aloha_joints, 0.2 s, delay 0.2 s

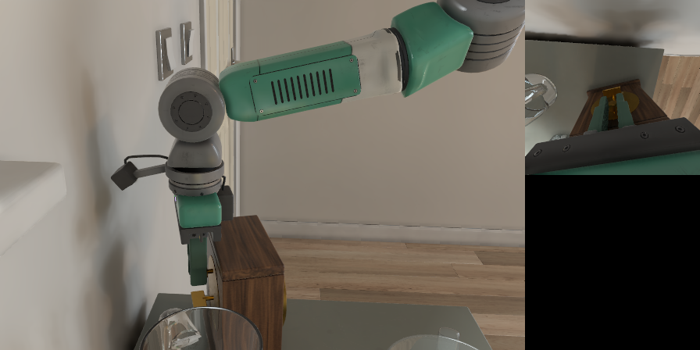R joints -74 48 85 66 -51 -77 -10, 442 296 958, 1 -2 -100, 25 -97 3, 15. Torso joints 441. Camera 353 838 1300, 1 -93 -36, -100 -2 2
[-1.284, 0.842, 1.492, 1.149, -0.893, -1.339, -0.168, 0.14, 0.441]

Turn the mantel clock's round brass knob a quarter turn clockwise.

[-1.219, 0.858, 1.604, 1.219, -0.631, -1.422, -0.412, 0.00, 0.441]
